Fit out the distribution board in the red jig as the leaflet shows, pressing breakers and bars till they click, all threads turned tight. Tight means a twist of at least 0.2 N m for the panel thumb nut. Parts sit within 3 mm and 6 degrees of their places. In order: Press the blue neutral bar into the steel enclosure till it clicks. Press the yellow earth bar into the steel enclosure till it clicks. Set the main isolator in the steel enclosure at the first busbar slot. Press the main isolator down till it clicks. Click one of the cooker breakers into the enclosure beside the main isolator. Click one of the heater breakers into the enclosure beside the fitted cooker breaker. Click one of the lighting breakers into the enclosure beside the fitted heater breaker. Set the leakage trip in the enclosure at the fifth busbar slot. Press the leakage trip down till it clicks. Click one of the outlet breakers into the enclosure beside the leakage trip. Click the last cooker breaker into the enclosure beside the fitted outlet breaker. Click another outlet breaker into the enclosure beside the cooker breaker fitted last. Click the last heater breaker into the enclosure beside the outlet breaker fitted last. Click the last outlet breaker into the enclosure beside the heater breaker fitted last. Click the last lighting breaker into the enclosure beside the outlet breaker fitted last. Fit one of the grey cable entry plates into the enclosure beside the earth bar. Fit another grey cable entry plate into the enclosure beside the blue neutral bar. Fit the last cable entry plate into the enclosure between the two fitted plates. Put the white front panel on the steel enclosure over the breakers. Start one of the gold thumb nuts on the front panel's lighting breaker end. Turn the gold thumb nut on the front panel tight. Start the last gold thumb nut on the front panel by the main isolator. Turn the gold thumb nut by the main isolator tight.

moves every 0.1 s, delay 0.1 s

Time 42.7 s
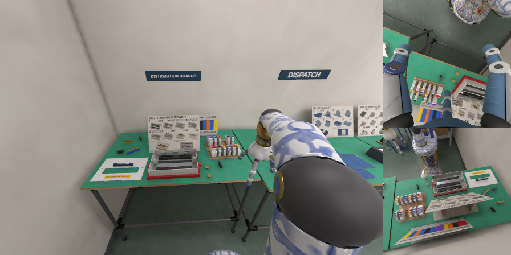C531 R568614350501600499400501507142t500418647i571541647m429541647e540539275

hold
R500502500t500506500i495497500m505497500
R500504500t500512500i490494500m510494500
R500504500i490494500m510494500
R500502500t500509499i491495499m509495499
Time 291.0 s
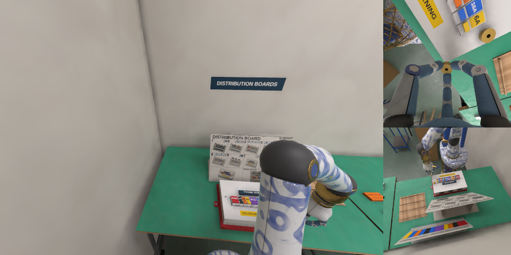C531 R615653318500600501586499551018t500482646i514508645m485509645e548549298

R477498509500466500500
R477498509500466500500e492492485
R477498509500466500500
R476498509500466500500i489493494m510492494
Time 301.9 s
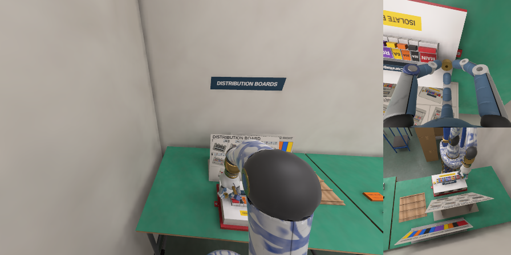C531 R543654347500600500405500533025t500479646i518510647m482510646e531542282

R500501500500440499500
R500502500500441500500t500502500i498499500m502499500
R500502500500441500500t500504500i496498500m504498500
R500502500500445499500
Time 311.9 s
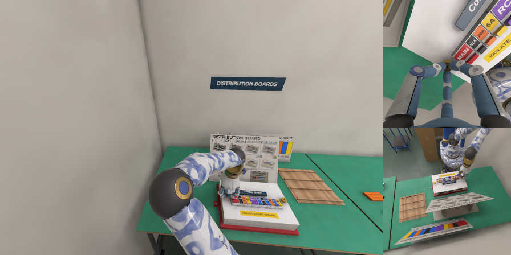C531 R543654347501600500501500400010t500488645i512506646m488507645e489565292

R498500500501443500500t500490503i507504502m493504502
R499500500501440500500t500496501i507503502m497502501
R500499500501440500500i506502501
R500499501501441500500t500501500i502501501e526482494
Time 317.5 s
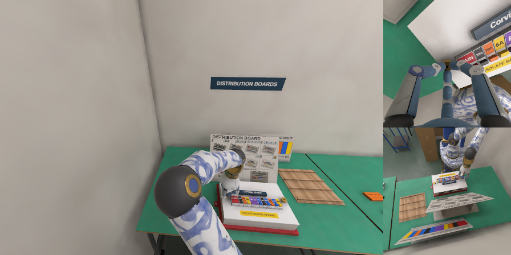C531 R543654347500600501529500404010t500488645i513506646m489507645e491562291

R498503500500509501500t500497500i498500498m500499499
R499501500500478500500t500492502i504503501m494503501
R499499500500454500500t500492502i505504501m493504501
R499498500500443500500t500491503i506505502m492505502
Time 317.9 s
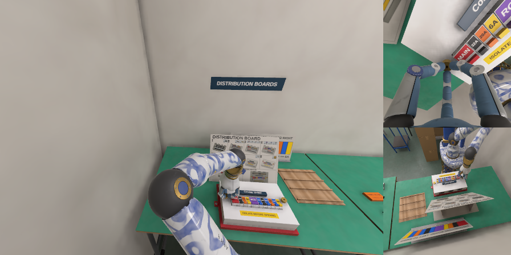C531 R543655346501600501513500401012t500487644i513507645m488507645e489564292

R500498501501440500500i506504501m496502501
R500499501501440500500t500499501i502501501m499500501e524480492
R500499500501441499500t500501500
R500499500501441499500i499499500
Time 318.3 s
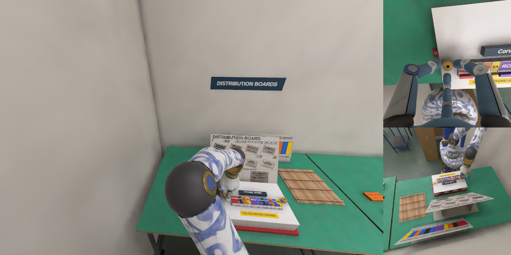C531 R543654347500600500585500447028t500478647i519511647m481511646e500554288

R501499499500441500500
R500500500500441500500
R500500500501441500500
R500499500501441500500e521492496
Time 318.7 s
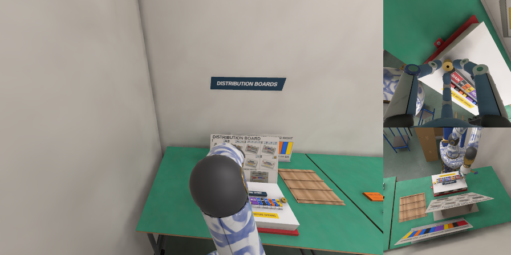C531 R543654346501600500594499533026t500479647i518511647m482510647e512547285

R500499500500441500500
R500500500500441499500
R501500500501441499500
R500499500501441500500
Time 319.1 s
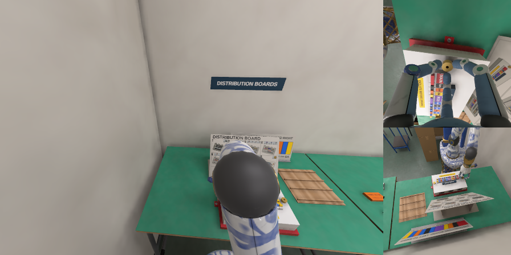C531 R543654346501600500533500594026t500479647i518511647m482510647e521544283

R500499500500441500500
R500500500500441499500
R500500500500441499500
R500499500500441500500e506499500
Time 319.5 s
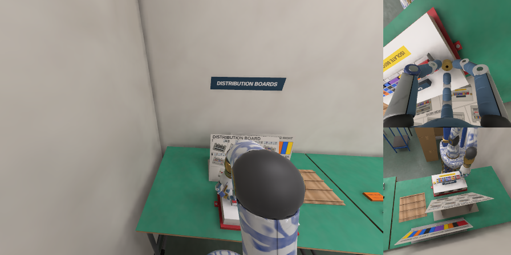C531 R543654346501600500447500585026t500479647i518511647m482510647e528542282

R500499500500441500500
R500500500500441499500
R501500500500442499500
R501501500500441500500
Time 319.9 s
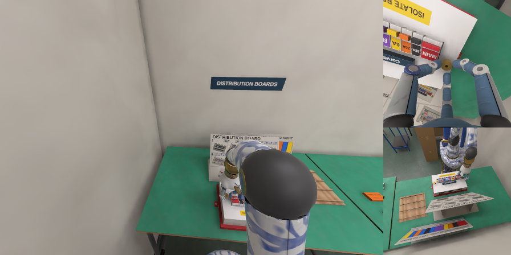C531 R543654346501600500401501512026t500479647i518511647m482510647e531542282

R500502500500441500500t500503500i497499500m503499500
R500503500501440499500t500506500i496497500m505497500
R500502500501444499500i496497500
R500501500500466500500t500506500i495497500m505497500
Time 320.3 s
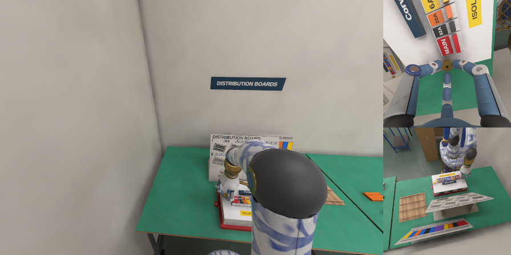C531 R543655346501600500429501430021t500482647i517510647m484509647e534542282

R500501500500488500500t500500499i495497500m501500500
Rt500503498i497498498m505498498
Rt500506497i493495496m509496495
R500501500500505500500
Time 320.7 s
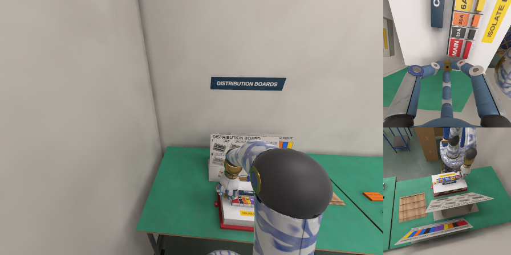C531 R543655347501600501454501411016t500484647i514508647m485507647e535541282

R500501500500526500500
R500502500499548500500t500503499i494497497m507497497e491502502
R501502500499558501500t500504498i493497496m508496496
R500502500500561501500t500505498i492496496m509495496
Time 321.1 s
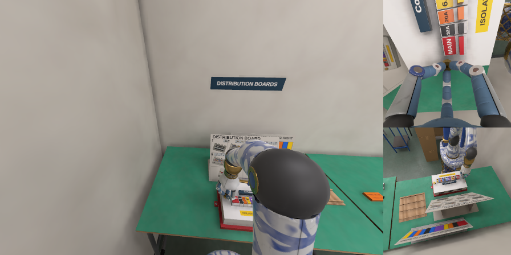C531 R543655347501600500426501433010t500488645i513506646m488506646e534542282

R500502499500561500500t500506497i490496495m510495495
R500502499499561500500t500507497i489495494m511494494e489501503
R500502499499561501500t500508496i488494493m512494493
R500503499499561501500i487494493m513493492
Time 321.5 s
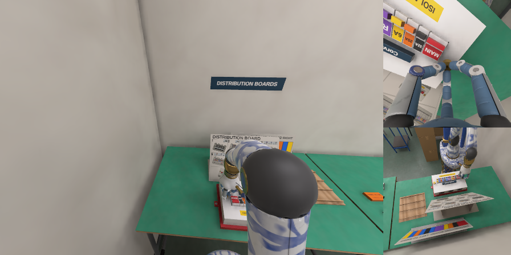C531 R543655347501600500401501516010t500488645i513506646m488506646e530542283

R500503499499561500500t500509495i486493492m514492491
R499503499499561500500t500510495i485492491m515491491e485504503
R499503499499561500500
R499503499499561500500
